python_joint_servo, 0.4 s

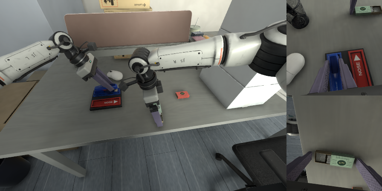R joints 101 11 -109 87 -83 90 -17, 458 -84 16, 0 -28 -96, 100 0 0, 125. L joints 83 35 -79 66 -75 76 -55, 597 140 53, 6 -49 -87, -99 -12 -1, 26. Torso joints 215. Base. Head -3 46. Camera 151 -4 435, 70 -4 -72, -5 -100 0
right.servo_j([1.762, 0.197, -1.894, 1.522, -1.441, 1.570, -0.293])
right.gripper.move(0.125)
left.servo_j([1.442, 0.608, -1.372, 1.159, -1.304, 1.328, -0.958])
left.gripper.move(0.026)
torso.move(0.215)
base.move(0.000, 0.000, 0.000)
head.move(-0.050, 0.798)

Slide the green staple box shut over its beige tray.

left.servo_j([1.425, 0.621, -1.358, 1.158, -1.287, 1.317, -0.981])
left.gripper.move(0.023)
